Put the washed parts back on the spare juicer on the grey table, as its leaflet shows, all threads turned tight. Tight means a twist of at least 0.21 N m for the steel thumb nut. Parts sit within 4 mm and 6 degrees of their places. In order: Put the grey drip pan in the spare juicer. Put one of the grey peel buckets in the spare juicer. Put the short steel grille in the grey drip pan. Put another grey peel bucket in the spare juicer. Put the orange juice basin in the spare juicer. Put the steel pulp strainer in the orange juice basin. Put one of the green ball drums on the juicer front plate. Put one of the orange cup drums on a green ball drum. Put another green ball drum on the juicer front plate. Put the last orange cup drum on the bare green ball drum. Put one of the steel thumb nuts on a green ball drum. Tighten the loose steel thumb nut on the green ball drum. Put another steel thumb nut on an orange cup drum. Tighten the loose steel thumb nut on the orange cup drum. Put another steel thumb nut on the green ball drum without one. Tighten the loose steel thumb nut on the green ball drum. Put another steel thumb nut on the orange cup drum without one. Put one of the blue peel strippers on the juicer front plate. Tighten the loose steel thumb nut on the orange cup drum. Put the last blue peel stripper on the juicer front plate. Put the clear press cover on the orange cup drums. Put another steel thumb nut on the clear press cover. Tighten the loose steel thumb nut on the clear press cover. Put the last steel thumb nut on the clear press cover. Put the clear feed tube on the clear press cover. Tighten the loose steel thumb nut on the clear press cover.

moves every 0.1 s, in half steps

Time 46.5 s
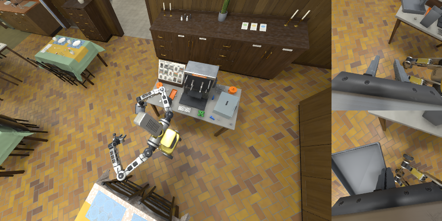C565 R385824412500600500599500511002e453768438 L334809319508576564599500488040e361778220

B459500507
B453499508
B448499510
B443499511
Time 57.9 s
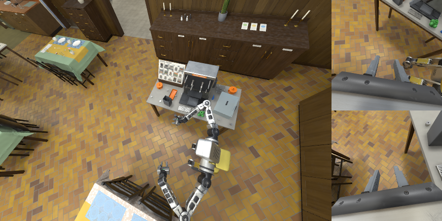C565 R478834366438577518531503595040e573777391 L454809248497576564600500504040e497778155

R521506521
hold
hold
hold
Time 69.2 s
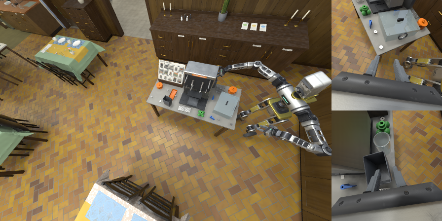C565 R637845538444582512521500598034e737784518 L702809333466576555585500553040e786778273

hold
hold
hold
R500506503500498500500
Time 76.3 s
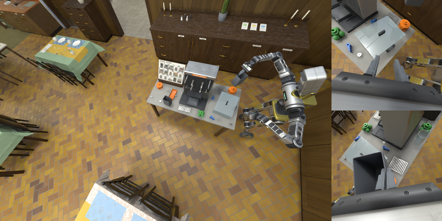C565 R692798501447582479463500593003e789769531 L685809379491577564599500514040e737778290

L500500500 B496500425
B497500422
B496500420
B496500419
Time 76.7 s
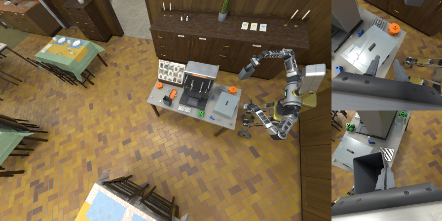C565 R720798524443582492486500599003e821769530 L684809407507577564599500490040e714778309

B496500418
B496501416
R500500500 B496501416
B496500416
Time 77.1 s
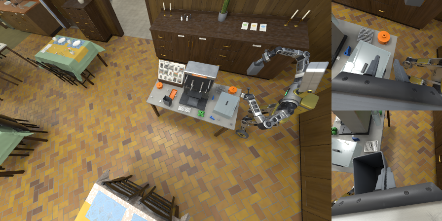C565 R755798541443582507512500599003e855769520 L691809437523576560594500465040e694778334

B496500417
B496500418
B496500419
B496500421
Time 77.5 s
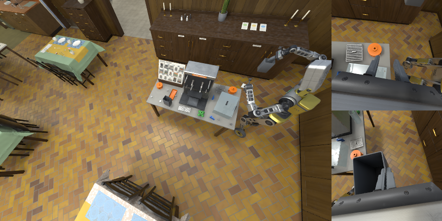C565 R794798548447582521537500593003e885769503 L705809463537576552582500442040e682778363

B496501424
B496501427
B496500430
B497500433
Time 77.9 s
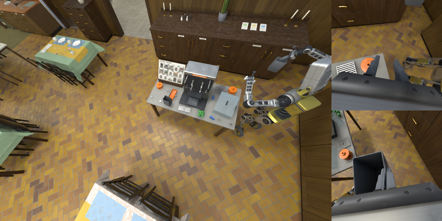C565 R828798546453582533557500582003e907769481 L723809483548576543567500425040e678778391

B497500437
B497500442
B497500446
B498500451
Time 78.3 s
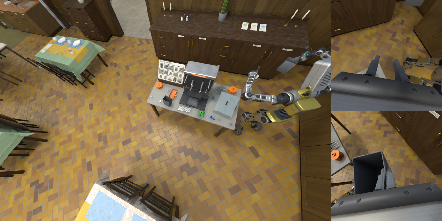C565 R855798538460582541571500571003e921769461 L740809496555577533552500414040e679778414

B498500456
R497500500 L499500498 B498500462
R497498500 B498500468
B499500473
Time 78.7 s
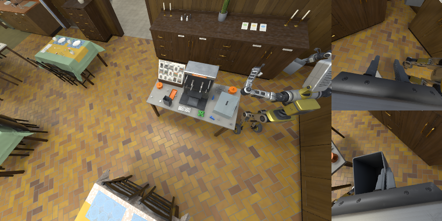C565 R872798531465582545579500561003e928769446 L753809503559577526541500409040e682778428

B499500479
L498500501 B499500485
R498500501 L497500500 B499500491
hold
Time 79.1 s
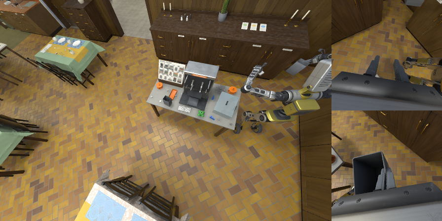C565 R878798527467582547582500557003e930769440 L758809505560576523536500407040e684778434

hold
L484512500493490504490
L466524500485476507500
L446540502475458511500
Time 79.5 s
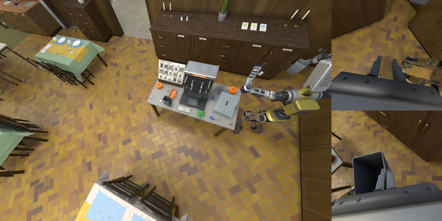C565 R878798527467582547582500557003e930769440 L754812505556579524544496411030e683779433

L429552500471444515500
L419560501469438516500
L416562501470434518500
L413560501476430518500
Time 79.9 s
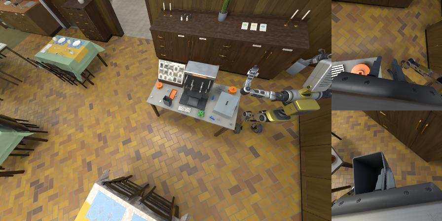C565 R878798527467582547582500557003e930769440 L737824505534590525580486442030e682780429

L415558499480430517500
L415560499483428517500
L416558501487426519500
L416558501492426518500e499502496
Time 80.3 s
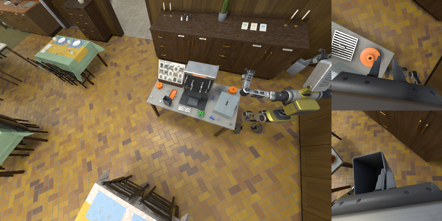C565 R878798527467582547582500557003e930769440 L718837505508597525600494495030e681782427

L415556499497428518500
L415556499503428519500
L415556499507428518500
L416556501511428519500
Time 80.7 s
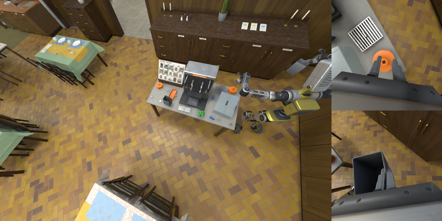C565 R878798527467582547582500557003e930769440 L699850505481596522587506548030e681784428

L418554499515428521500
L418554499521430521500e505508522
L416554498523432520500e508508525
L423554500523442517500
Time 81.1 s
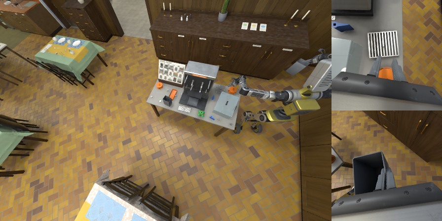C565 R878798527467582547582500557003e930768440 L681862505456588518549507587030e683786432

L433556502521454516500
L444558506513472510500
L458558507507488505500
L471546506
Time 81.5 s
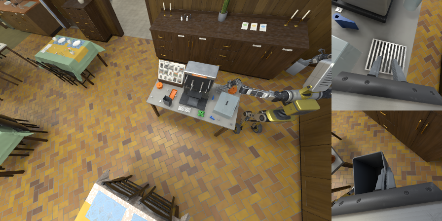C565 R878798527467582547582500557003e930769440 L668875506445582515527500596030e685791438

L483530504
L493514504
hold
hold
hold
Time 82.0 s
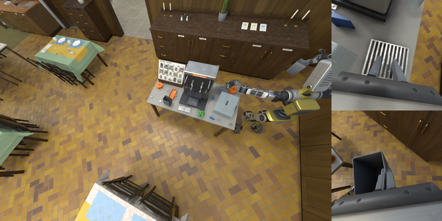C565 R878798527467582547582500557003e930769440 L666879507445582516527500596030e686793440

L500500500
L500502500
L501506502
L498514504500502500500
L494522505
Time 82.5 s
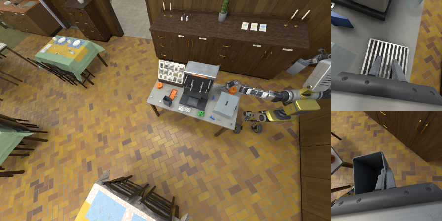C565 R878798527467582547582500557003e930769440 L665881507445582516528500596030e686793440

L491524505
L488522505
L490518503e506504510
L494512502e505500509
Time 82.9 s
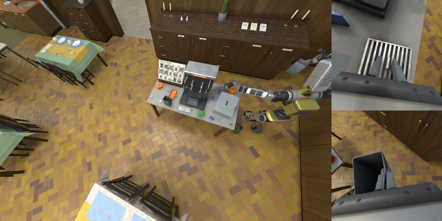C565 R878798527467582547582500557003e930769440 L663886508445582516528500596030e688795443

hold
L497504500
hold
L499504498499500498470
hold
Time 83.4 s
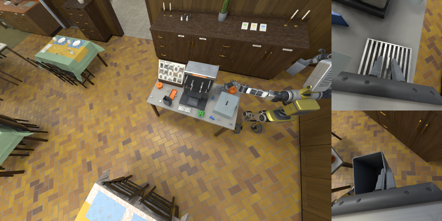C565 R878798527467582547582500557003e930769440 L663886508445582517528499596010e688795443

hold
hold
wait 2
L499494498
L499478498
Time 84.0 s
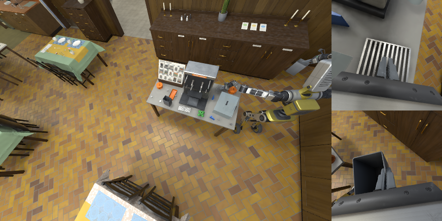C565 R878798527467582547582500557003e930769440 L663885508445582516528500596005e688795443

L500450500500502500500
L510428499497506500500
L532422494490518495500
L556428489484532490500
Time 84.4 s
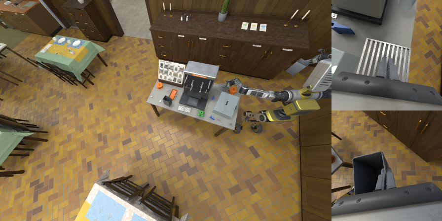C565 R878798527467582547582500557003e930769440 L668870507449584518538504592005e684790436

L584440484478548487500
L604452480474562482500
Re500500500 L612456477476568481500e490482469
L614456476479570481500
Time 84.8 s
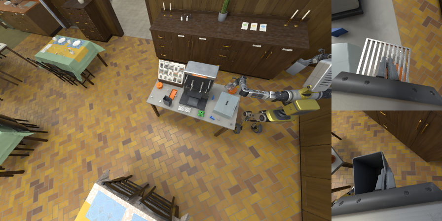C565 R878798527467582547582500557003e930769440 L690859503470593521576510564005e681786428

L614454476482572482500
L614454476487574482500
L614454476493574482500
L614454476496574483500
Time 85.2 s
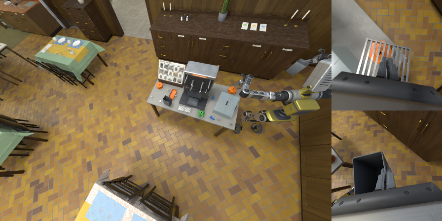C565 R878798527467582547582500557003e930769440 L715849497494597523599502513005e680784424

L614454476498574483500
L615452478504574483500
L617450476508574482500e503488510
L615450475514572483500e506486516
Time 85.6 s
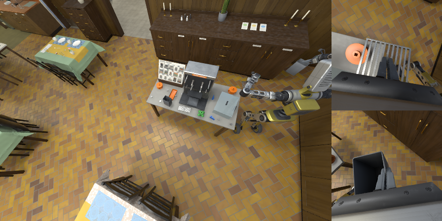C565 R878798527467582547582500557003e930769440 L740838492520595524591492458005e681783425

L614450476517572483500e506486519
L614450476521570482500e507488523
L611450476525568483500e511486528
L605452475525564483500
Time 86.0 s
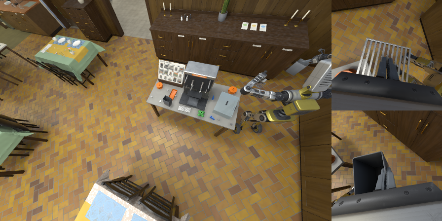C565 R878798527467582547582500557003e930769440 L764827487543588523556494417005e682780430

L584462481522548486500
L558474487516532488500
L529488494509518495500
L509496498503506497500
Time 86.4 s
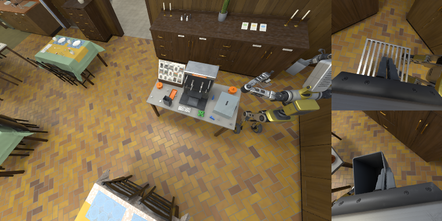C565 R878798527467582547582500557003e930769440 L775823484552582521537500407005e684778435

hold
hold
B499500498
B496500495
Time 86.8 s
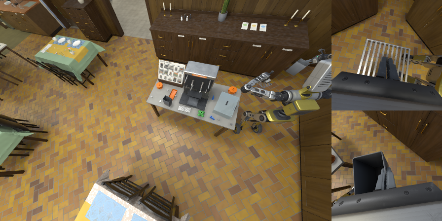C565 R879798527468582547582500557003e930769440 L775823484553582521537500407005e684778435

B491500490
B486500485
B481500479
R502498499 L500498500 B476501474
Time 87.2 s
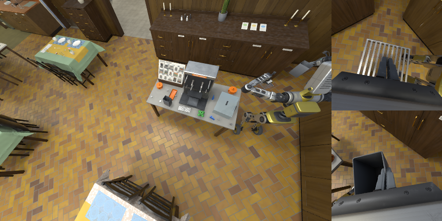C565 R885798516470582548585500553003e932769428 L780823479554582518532500405005e686778435

B472501469
R500498497 B468501465
R500498497 B463501460
L502498499 B459502455
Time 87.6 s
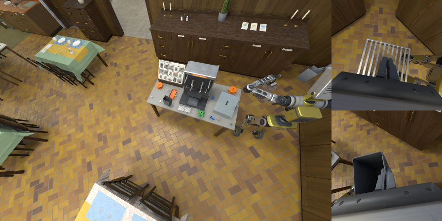C565 R898798492476582552590500543003e934769401 L789823467556582512521500402005e690778434

B456502451
R500498497 B452502447
L500500500 B448503443
B445503440
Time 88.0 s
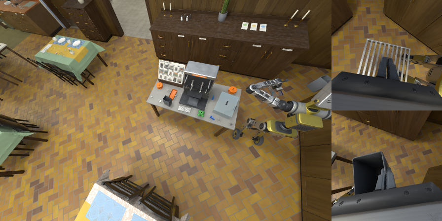C565 R911798453485582555596500527003e931769359 L799823448557582502504500400005e696778431

B442503436
B439504433
B437504430
R499498498 B435505427
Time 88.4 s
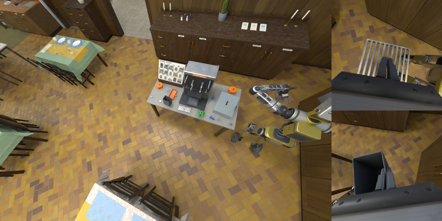C565 R918798403497582557600500506003e919769308 L808823421556582490483500401005e704778427

B432505425
B430505424
L499498498 B429505422
B428505420
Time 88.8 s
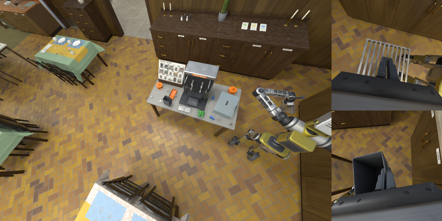C565 R914798346510582556598500482003e892769254 L810823390552582477460500408005e710778420

B427505419
B427505419
B427506419
B427506419
